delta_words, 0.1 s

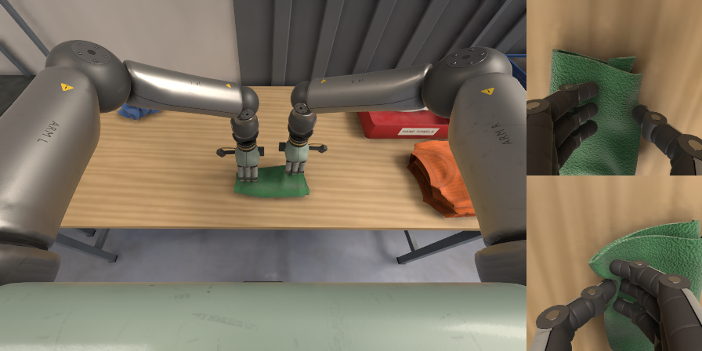R 108 648 448, 0 100 1, -1 1 -100, 2, tips 0 -7 143, 23 5 144, 0 13 147, -23 5 145. L -51 647 428, 0 100 0, 1 0 100, 34, tips 0 28 145, 23 -24 147, 0 -25 147, -23 -24 147. Base. Head 0 57. Camera 1496, 0 84 54, 100 0 0

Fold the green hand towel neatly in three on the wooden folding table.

R right 0 close 2t500508496i500499500m500491496r500498499 L left 1 up 1 near 14 tipaway 0 close 4t500498500i500501500m500501500r500501500 B500500500
